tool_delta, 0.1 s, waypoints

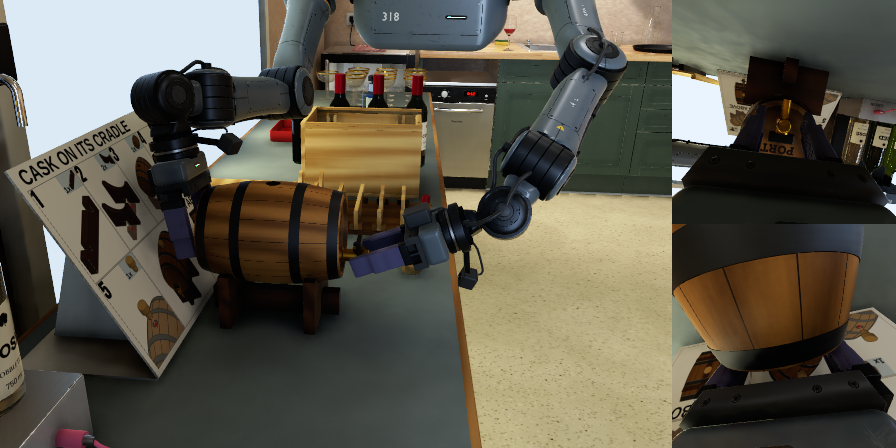R -203 356 859, 18 98 -11, -12 -9 -99, 92. L 39 372 830, -92 37 12, -13 0 -99, 50. Base. Camera 464, 0 36 93, 100 0 0

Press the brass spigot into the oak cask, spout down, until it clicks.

R501500499500500499500 L500500498499500500500 B500500500
